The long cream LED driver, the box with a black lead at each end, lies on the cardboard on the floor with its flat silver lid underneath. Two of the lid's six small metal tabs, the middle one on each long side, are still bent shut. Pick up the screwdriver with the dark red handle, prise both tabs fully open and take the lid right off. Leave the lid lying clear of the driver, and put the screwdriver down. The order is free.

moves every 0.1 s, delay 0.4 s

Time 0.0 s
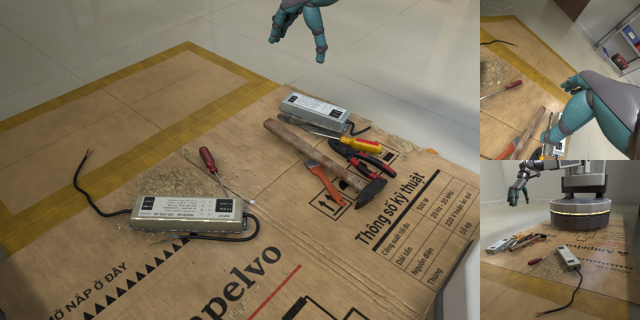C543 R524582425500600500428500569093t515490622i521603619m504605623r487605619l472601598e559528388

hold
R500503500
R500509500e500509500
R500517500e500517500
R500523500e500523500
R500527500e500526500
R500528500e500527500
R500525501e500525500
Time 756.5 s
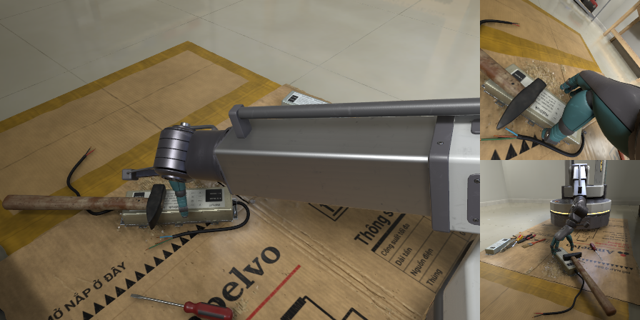C543 R468642384500600499493501600090t515495622i521599620m504601623r487601620l472598600e494583347

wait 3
R500501500
R500505500
R500509500
R501512500500501500500
R501512500
R500511500
R500510500
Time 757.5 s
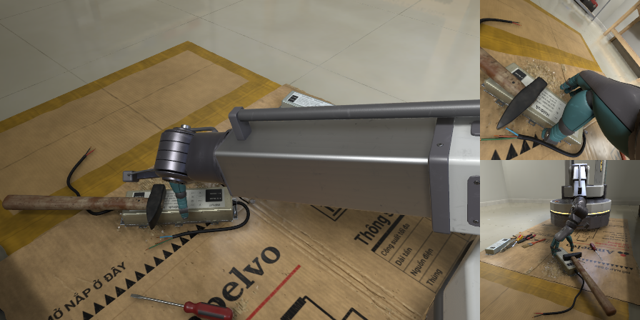C543 R468644384500600498494502600090t515495622i521599620m504601623r487601620l472598600e494585347

R500507500
hold
hold
hold
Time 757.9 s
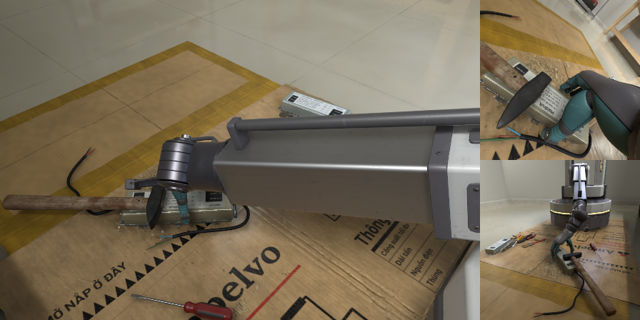C543 R468648384500600499494501600090t515495622i521599620m504601623r487601620l472598600e494589347

Rt500503500i500497501m500496500r500497500l500498501
Rt500505500i500496501m500494500r500496500l500496502
Ri500496501r500496500
Rt500505500i500496501m500495500r500496500l500497501
Rt500504500m500495500r500496500l501496502
Rt500504500m500495500r500496500l500497501
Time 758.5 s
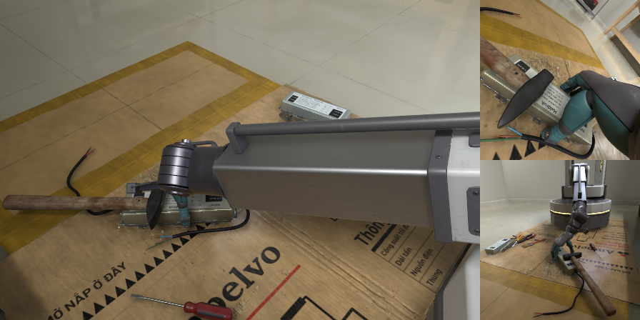C543 R468650384500600499494501600085t515497622i521597621m504597623r487598620l472597601e494590347

Rt500504500i500496501m500495500r500496500l500499500
Rt500504500i500496501m500495500r500496500l500498501
Ri500495501m500495500r500496500l500496501
Rt500503500i500501500m500495500r500496500
Rt500503500i500501500m499500500r500496500l500497501
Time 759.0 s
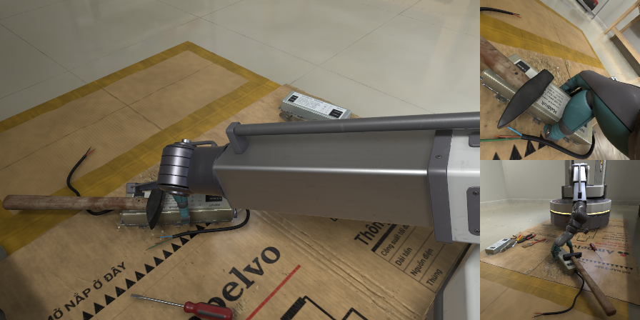C543 R468650384500600499494501600073t515503622i521593622m504590623r488592620l472592603e494590347

Ri500497500m500499500r500495500
Rt501514499i500491501m500496499l500497501
Rt501524497i500486501m500491499r500497500
Rt501527496i500487501m500490499r500496500
R500500500500501500500t501528495i500485501m500488499l500503499
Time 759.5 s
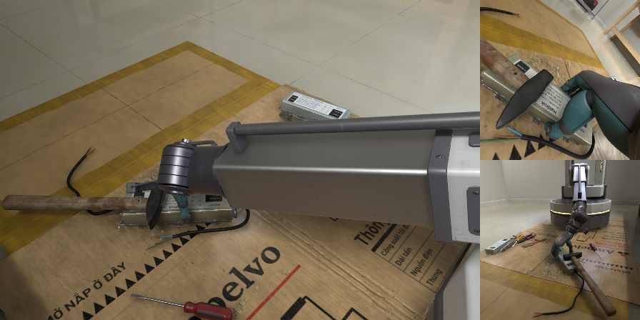C543 R468650384500600499494501600068t515506622i521592622m504587623r488587620l472588605e494590347

hold
Rt502528495
Rr500496500l500503499
R501500498
R503500497500501500500
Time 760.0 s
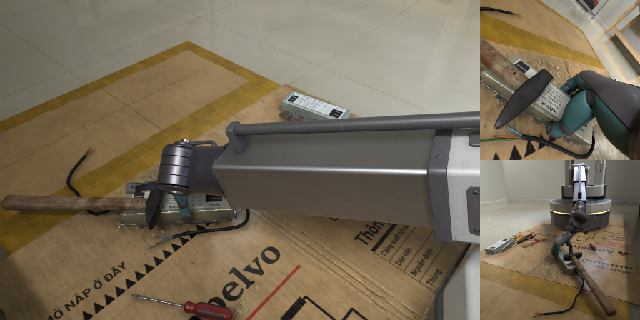C543 R468650384500600498495502600064t515508622i521588623m504586623r487586620l472588605e494590347

R505500496l500502499
R506500495500502500500
R506500495t500528495l500503499
R506500495500502500500t499528495l500504499
R506500495500502500500
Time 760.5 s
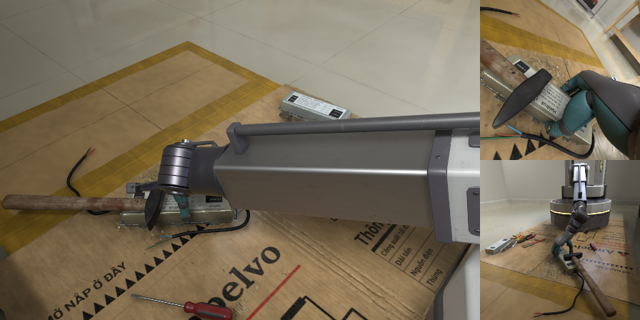C543 R469650383500600498495502600064t517508622i521589623m504586623r487586620l472591603e495589347

R506500495500502499500t498528495r500496500l501500500
R507500495500502499500
R507500495500502500500
R506500495500502500500t496528495l500499501
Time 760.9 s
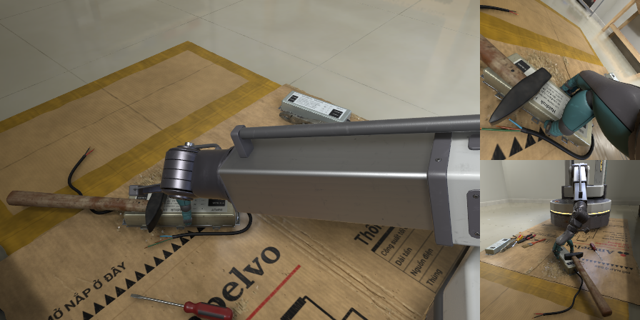C543 R471650382499600498498502600064t518508622i521589623m504586623r487585620l472595602e496589345

R506500495
R506500495500501499500
R506500495500502500500
R506500495
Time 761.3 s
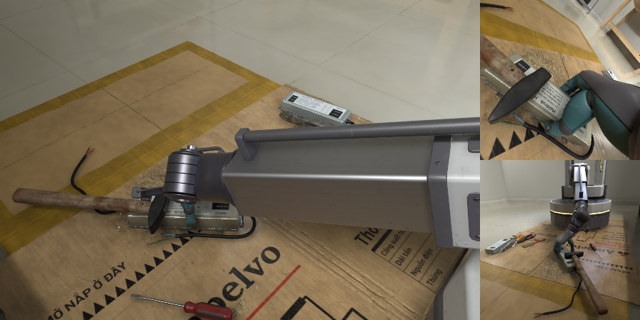C543 R473649380500600498501502600064t518508622i521589623m504585623r487585620l473594602e497589343

R506500495500501499500t495528495m501489499r501496500l500499501
R505500496500501499500
R503500497
hold
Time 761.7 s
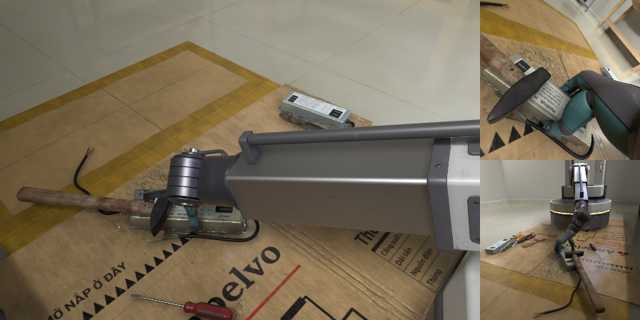C543 R475649378499600498503502600064t518508622i521589623m504585623r487585620l473593603e499589341

Rt494528494r500497500l500499501
hold
hold
Rt496514499i500492501m500495500r500498500
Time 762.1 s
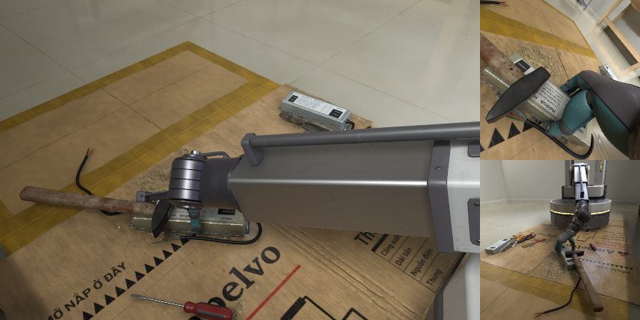C543 R476649377500600498505502600064t517508622i521589623m505586623r488585620l473591603e499589341

Rt501500500i500499500m500499500r501500500l500501500
Rt500499500i500501500m500501500r500501500
Rl500502499
Rt499500500m500501500r500501500
Rt500499500i499500500m500501500r500501500l500502499
Rt500495500i500504499m500505500r500505500l500504498
Rt499492500i500508498m500509500r500509500l499506497
Rt498491500i500511497m500510500r500509500l499507497
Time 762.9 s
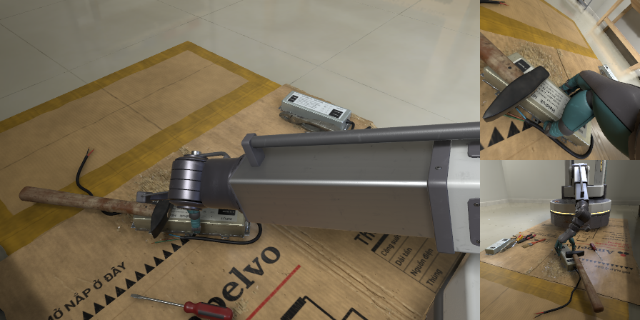C543 R476649377500600498504502600069t518506622i521592622m505588623r488587620l473593603e499589340

Ri500506498r500508500
Ri500501500l500501499
Ri500497501l500499500
Rt499500500l500498501
hold
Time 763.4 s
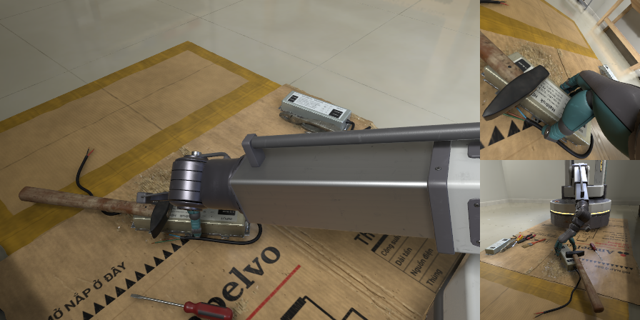C543 R476649377500600498504502600088t516497622i521602620m505598623r488597620l472600599e499589340

Rl500499501
Rm499500499l500498501
Rl500499501
R500496500
R500488500
